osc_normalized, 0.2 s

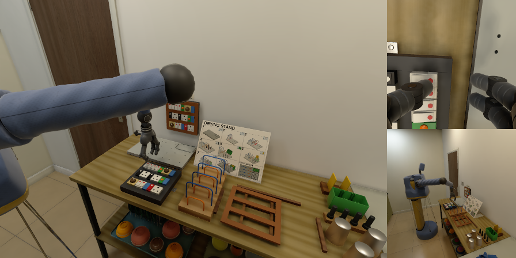R 713 -134 90, 7 3 -100, 95 31 7, 52, tips 0 -38 177, 15 36 178, -15 37 178. Base. Camera 168 -915 738, 69 57 -45, 65 -76 2

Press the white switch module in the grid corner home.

[-0.014, -0.011, -0.064, 0.000, 0.000, 0.000, 0.32, 0.000, 0.000, 0.000, 0.000, 0.000, 0.000, 0.000, 0.000, 0.000, 0.000, 0.000, 0.000]
